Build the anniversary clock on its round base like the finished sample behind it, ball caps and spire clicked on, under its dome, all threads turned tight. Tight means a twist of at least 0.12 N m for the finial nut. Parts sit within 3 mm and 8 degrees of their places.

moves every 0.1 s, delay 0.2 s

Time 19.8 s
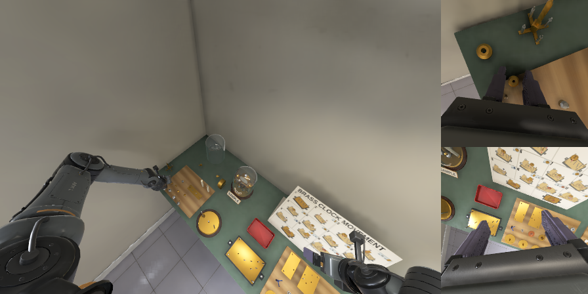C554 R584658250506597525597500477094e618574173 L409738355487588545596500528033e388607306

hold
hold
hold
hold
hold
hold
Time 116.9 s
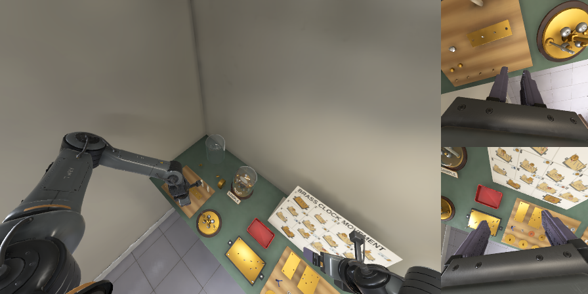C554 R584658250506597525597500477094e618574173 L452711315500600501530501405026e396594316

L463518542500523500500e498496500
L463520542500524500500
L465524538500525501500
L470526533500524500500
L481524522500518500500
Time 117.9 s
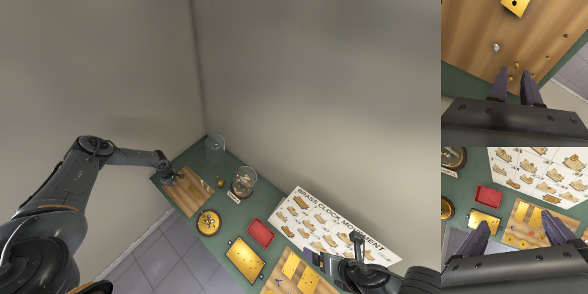C554 R584658250506597525597500477094e618574173 L424732346500600500464500407026e398598316

L501510499
L501520498
L501520497
L500513499
L499507501
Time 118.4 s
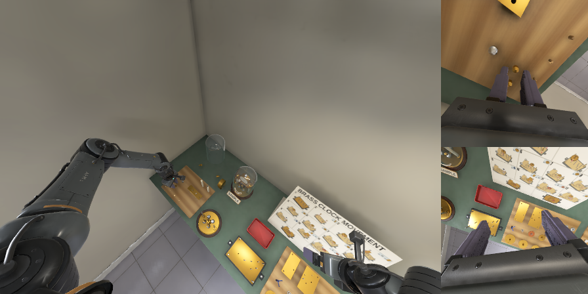C554 R584658250506597525597500477094e618574173 L424737345500600500464500407026e400601316

hold
hold
L500499500500500501474
hold
hold
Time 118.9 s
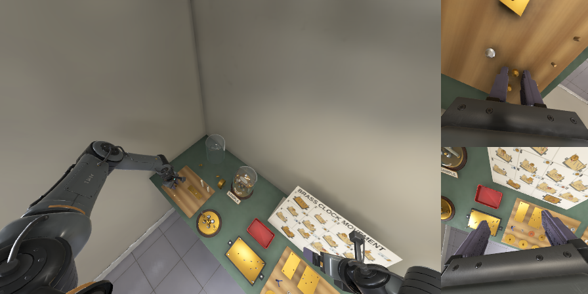C554 R584658250506597525597500477094e618574173 L424740346500600500464500407026e403604315

hold
hold
hold
hold
hold
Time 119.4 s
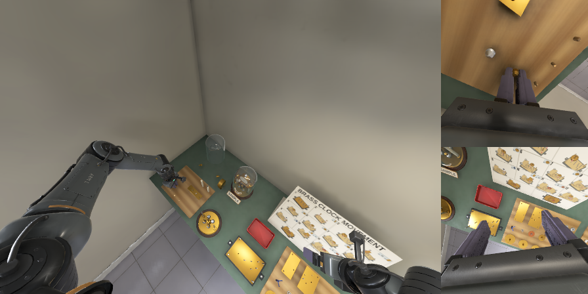C554 R584658250506597525597500477094e618574173 L424740346499600500464500407011e403604315

L500490499
L504478497500501500500
L515470488500504500500
L528468477500507500500
L538470469499509500500
L542472465499509500500
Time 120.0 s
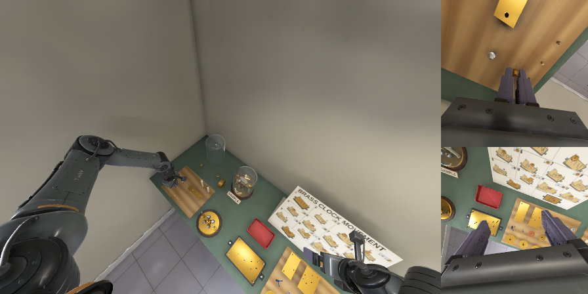C554 R584658250506597525597500477094e618574173 L429730342499600501460500408011e398598316

L544474463500508500500e509490507
L544476463500508500500
L546478463499508499500
L546480462499508499500
L546482462500509500500
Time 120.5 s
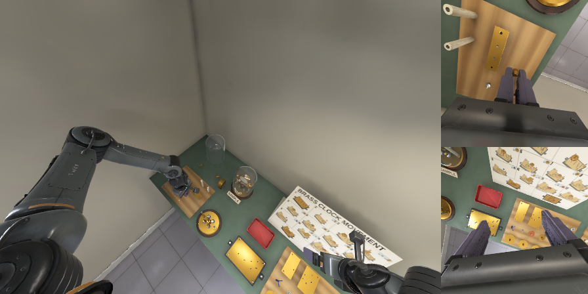C554 R584658250506597525597500477094e618574173 L452715322500600501446500416011e400591319

L546485461500509500500
L547490461499510500500
L543499464499510500500e549510505
L527517478500506500500
L509531492500502500500
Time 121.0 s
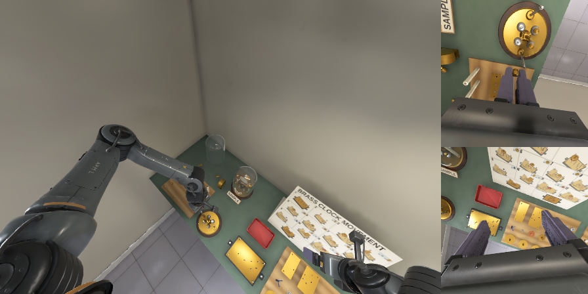C554 R584658250506597525597500477094e618574173 L477707301501600500432500427011e417594323

L500534498
L499529501
L500522501
L499517500
L500509500
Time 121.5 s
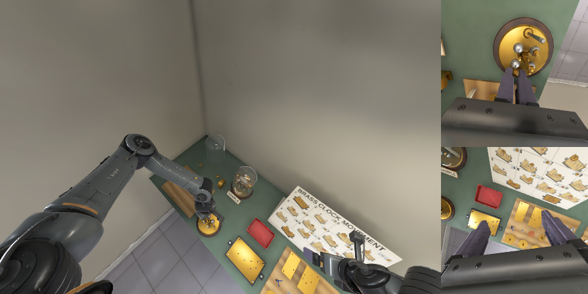C554 R584658250506597525597500477094e618574173 L482722297500600500429500430011e429603321

hold
hold
L500500500
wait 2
L499504500
L498507500500501499500
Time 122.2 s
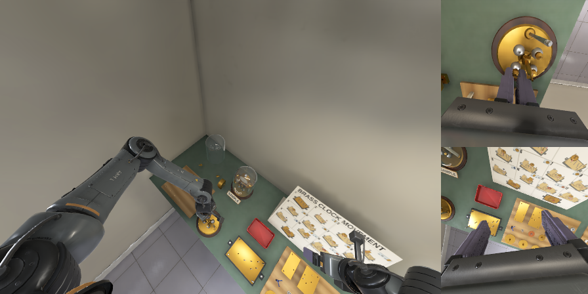C554 R584658250506597525597500477094e618574173 L482725297500600500429500430011e430605320

L499508500
L499508500500500500500
L501508500
L500508499
L500508499
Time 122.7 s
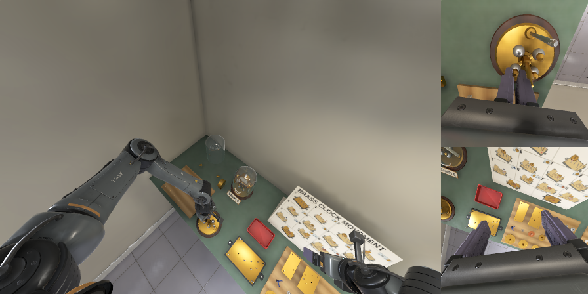C554 R584658251506597525597500477094e618574173 L481728297501600500429501430011e430607319

hold
hold
hold
L500500498
L500496498
L500496499
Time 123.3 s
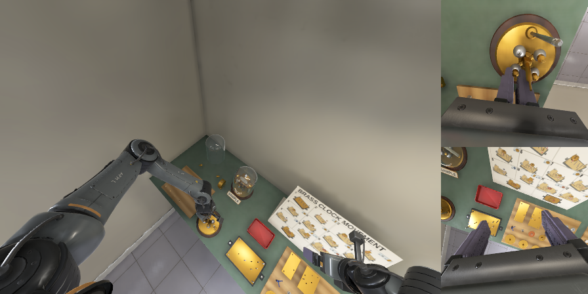C554 R584658251506597525597500477094e618574173 L481729297501600499429500430011e431607319

L500497500
L500498500
hold
hold
L500501500
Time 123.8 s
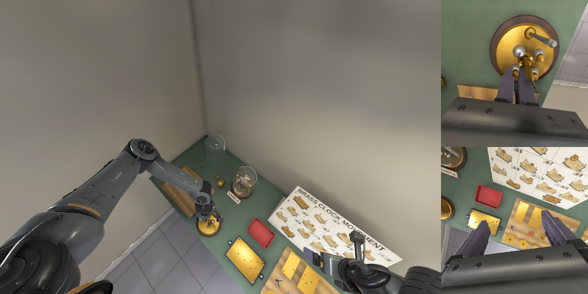C554 R584658250506597525597500477094e618574173 L481728297501600500429501430011e430607319

L500503500500500500510
L500502500500500500506
hold
hold
hold
hold
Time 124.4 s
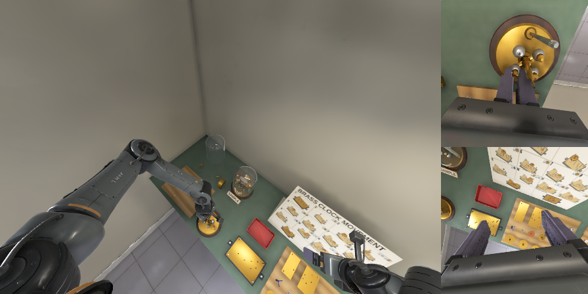C554 R584658250506597525597500477094e618574173 L481729297501600500429501430012e431607319

hold
L500501500
hold
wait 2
L500487500
L500474500
